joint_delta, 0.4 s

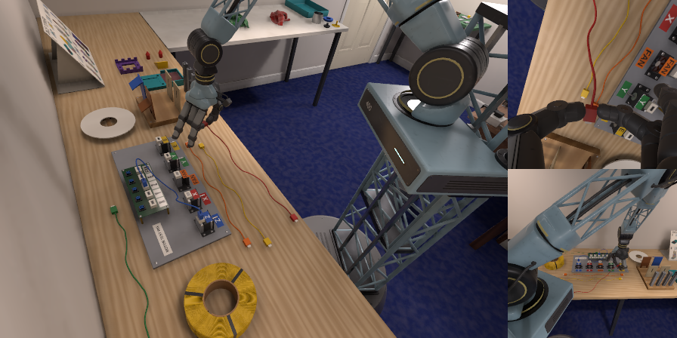R joints 48 53 36 110 -54 36 -26, 643 -207 140, 0 0 -100, 65 76 0, 14, tips 0 -21 157, 30 99 174, 0 16 160, -30 110 169. Torso joints 665. Base. Camera 601 589 762, -14 -68 -72, -99 7 12

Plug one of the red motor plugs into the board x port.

R416523530443515542502486t500502499i500500500m500496498r500501500 B500500500
